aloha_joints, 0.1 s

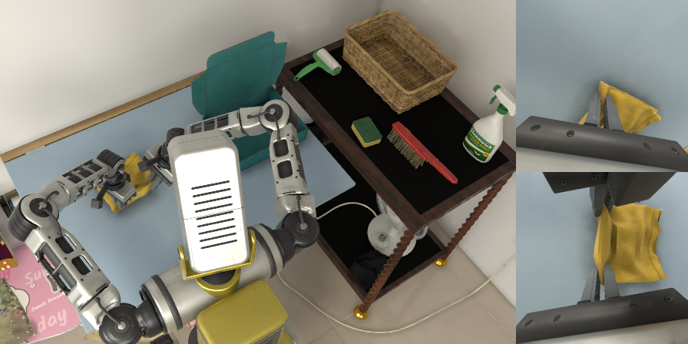R joints 106 26 -122 95 -73 42 -51, 492 -42 47, 15 36 -92, 92 29 27, 9. L joints 109 16 -125 88 -71 61 -6, 483 69 44, 5 0 -100, 93 38 5, 7. Torso joints 319. Base. Camera -394 256 1460, 45 -35 -82, -53 -85 7
[1.907, 0.272, -2.188, 1.529, -1.232, 1.065, -0.102, 0.06, 1.849, 0.457, -2.132, 1.650, -1.268, 0.726, -0.893, 0.08, 0.319, 0.000, 0.000, 0.000]

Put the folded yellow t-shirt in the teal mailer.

[1.929, 0.277, -2.167, 1.513, -1.209, 1.102, -0.124, 0.05, 1.869, 0.464, -2.107, 1.640, -1.240, 0.766, -0.915, 0.00, 0.319, 0.000, 0.000, 0.000]
